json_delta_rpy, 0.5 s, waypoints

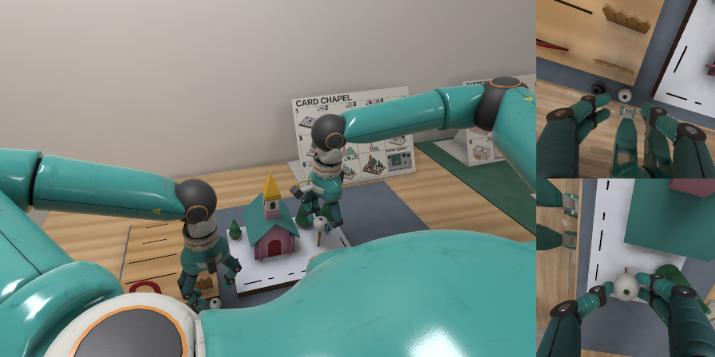R 405 -75 934, 0 -1 -100, 96 26 0, 27, tips 0 -23 145, 12 21 147, -12 21 146. L 315 193 894, -1 0 -100, 26 -97 0, 42, tips 0 30 146, 12 -28 146, -12 -29 147. Base. Camera -69 156 1429, 80 -18 -58, -24 -97 -3

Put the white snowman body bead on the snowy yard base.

{"right": {"position": {"x": 0.1, "y": 0.0, "z": -13.7}, "rotation": {"roll": -0.1, "pitch": 0.0, "yaw": -0.5}, "grip": 0.10, "thumb": {"thumb_x": 0.0, "thumb_y": 14.0, "thumb_z": -4.7}, "index": {"index_x": 0.0, "index_y": -10.9, "index_z": -3.1}, "middle": {"middle_x": 0.0, "middle_y": -10.7, "middle_z": -3.0}}, "left": {"position": {"x": 0.3, "y": 0.1, "z": 0.2}, "thumb": {"thumb_x": 0.0, "thumb_y": 0.1, "thumb_z": 0.0}, "index": {"index_x": 0.0, "index_y": -0.6, "index_z": -0.1}, "middle": {"middle_x": 0.0, "middle_y": 0.6, "middle_z": -0.1}}}
